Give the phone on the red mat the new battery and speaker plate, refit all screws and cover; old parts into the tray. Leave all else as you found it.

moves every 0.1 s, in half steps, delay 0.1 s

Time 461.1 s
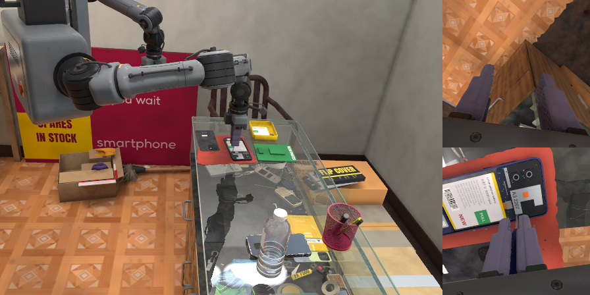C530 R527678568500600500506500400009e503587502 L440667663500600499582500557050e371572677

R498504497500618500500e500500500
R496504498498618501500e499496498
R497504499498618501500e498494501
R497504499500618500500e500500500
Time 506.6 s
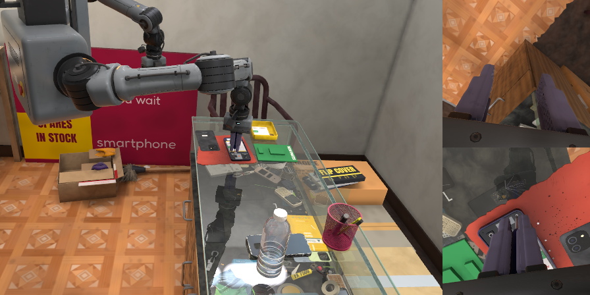C530 R527678558500600500404500527009e503585493 L440667663500600499582500557050e371572677

R497504502500616500500
R498504501500608500500e502510499
R498504501501592502500
R498504501501554502500
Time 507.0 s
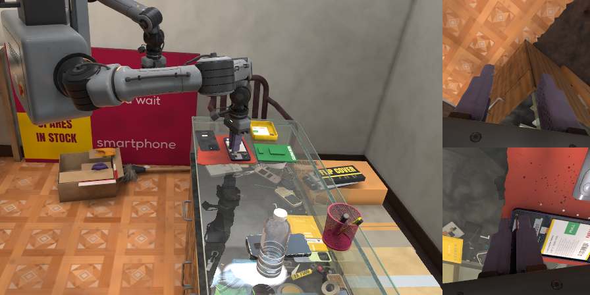C530 R526678559500600500456500590009e503587493 L440667663500600499582500557050e371572677

R498504501500518500500
hold
hold
hold
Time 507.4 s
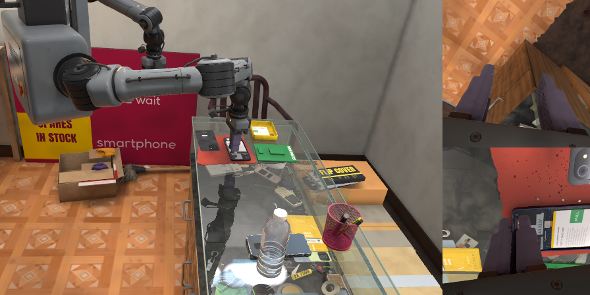C530 R526678559500600500470500595009e503588493 L440667663500600499582500557050e371572677

hold
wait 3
R499498498
R499492498500492500500
R502492499500452500500
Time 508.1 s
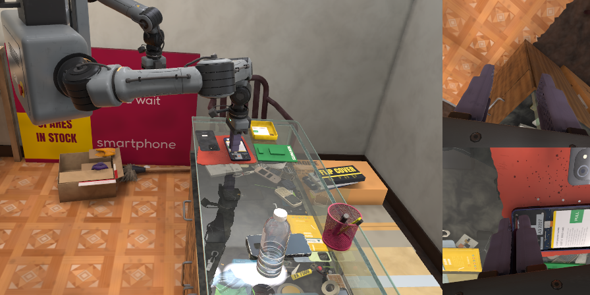C530 R526678559500600500470500595009e503588493 L440667663500600499582500557050e371572677

R502496499500406500500e496478505
R502498499500386500500
R503500498500384500500
R503502498498384501500e496482509
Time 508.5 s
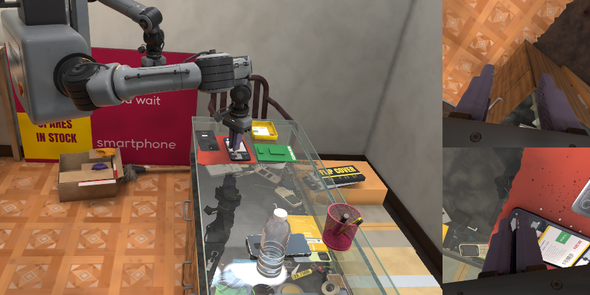C530 R527676559500600500421500562009e503584493 L440667663500600499582500557050e371572677

R503500501500384500500
R503498501500384500500
R502500499500384500500e493478508
R503500501500382500500e497488506
